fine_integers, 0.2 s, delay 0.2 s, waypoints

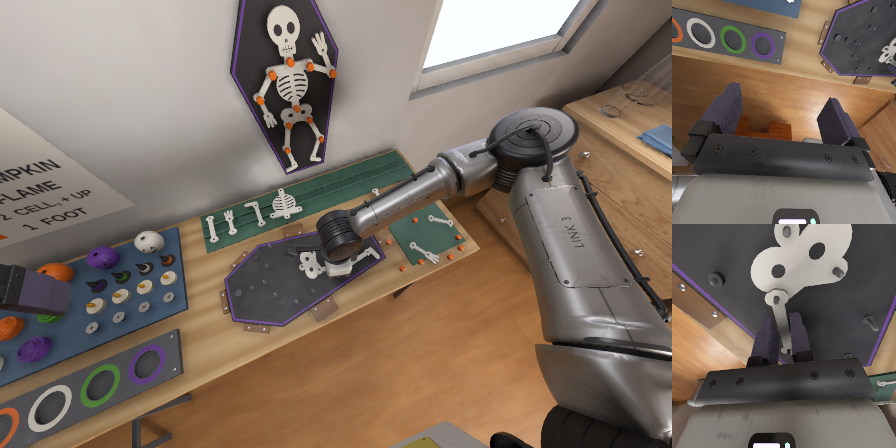R 402 -77 29, 0 7 -100, 99 -15 -1, 18. L 372 319 319, 0 0 -100, 9 -100 0, 94. Camera 222 -21 584, 46 -16 -87, -32 -95 0
40213,-7700,2890,-23427,-20152,-693,1779,37192,31919,31947,31368,1429,34,9400

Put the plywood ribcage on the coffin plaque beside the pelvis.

40860,-7476,5137,-23465,-20174,-695,1779,37221,31833,31905,31368,1428,34,9400
